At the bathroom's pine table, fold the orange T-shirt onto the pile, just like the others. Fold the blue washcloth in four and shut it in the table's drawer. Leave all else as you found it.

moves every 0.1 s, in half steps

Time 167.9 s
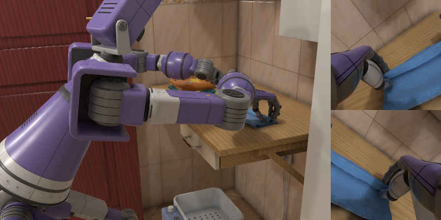C520 R591618548528595510590470531023t515527624i521565625m504565625r488565622e539578461 L574618595528596509410529469021t515472625i521436625m504436625r488435622e468571609

R505498503504500491500t500494500i500507500m500507500r500507500 L505498503504500491500t500506500i500493500m500493500r500493500
R507498502504500491500t500496500r500505500 L507498502504500493500t500505500r500495500
R511498503502500493500i500504500 L511498503502500493500
R516500504501500496500i500501500 L516500506500500494500t500501500i500499500m500499500r500499500e508496498
R519500507501500496500t500499500m500501500 L519500507503500495500t500501500i500499500m500499500r500499500e510496497
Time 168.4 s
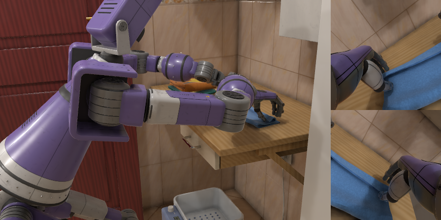C520 R594617549534593511588464531032t515523624i521571625m504570625r488571622e539579461 L578617596534593511412536469031t515476625i521430625m504430625r488430622e468572608

R519500509503500495500 L519500507503500495500m500499500
R519498507503500495500t500499500e498494509 L517502508501500496500
R517500508503500495500 L517500508501500496500
R517500508 L518500505501500496500
R518504505501500496500i500501500r500501500 L518500505503500495500t501501500i500499500r500499500
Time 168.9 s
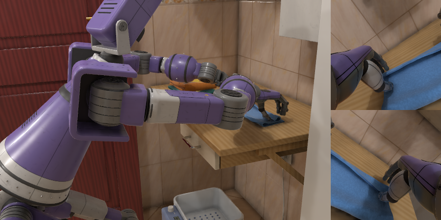C520 R598617551538592513587460530034t515522624i521571625m504571625r488571622e538579464 L582617598538592512413540470033t515477625i521429625m504429625r488429622e471573607

R519500507 L519500507503500495500
R517500508503500495500 L519500507501500496500t501501500
R519498507503500495500 L519500507501500496500
R518498505501500496500t501499500i500501500m500501500r500501500 L516498506501500496500t500502500i500499500m500499500r500499500
R514488505499500498500t501498500 L512488505500500500500
